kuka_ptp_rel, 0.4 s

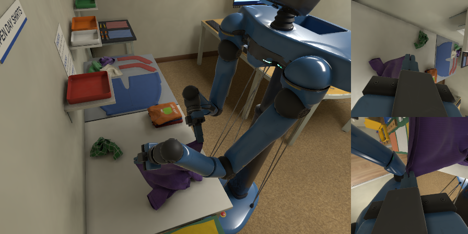R joints -24 -1 142 47 -100 50, 335 75 326, 8 83 -56, 5 -56 -83, 3. L joints 0 26 111 31 -103 17, 618 101 327, 46 -51 -73, -13 -85 51, 3. Torso joints 707. Base. Camera 650 606 1023, -25 -69 -68, -95 32 3

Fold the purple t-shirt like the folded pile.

R: PTP_REL {A1 -6.91, A2 9.40, A3 1.34, A4 -2.84, A5 -1.36, A6 10.34}
R: GRIP(0.0)
L: PTP_REL {A1 8.64, A2 4.77, A3 0.90, A4 12.64, A5 -3.46, A6 1.75}
L: GRIP(0.0)
